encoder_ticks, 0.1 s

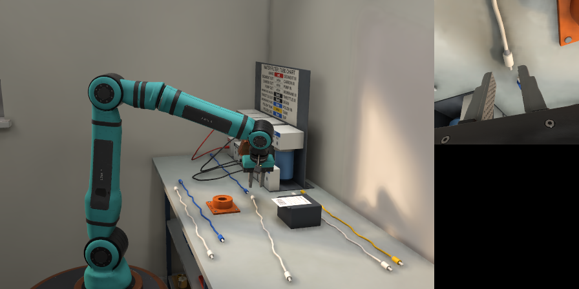R joints 21 -1 111 22 74 -106, 613 -124 78, 8 36 -93, -98 20 0, 29. Camera -33 -1621 623, 30 92 -24, 95 -31 0
2287,2041,3309,2303,2893,839,29

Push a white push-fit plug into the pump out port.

2294,2044,3313,2322,2894,825,29
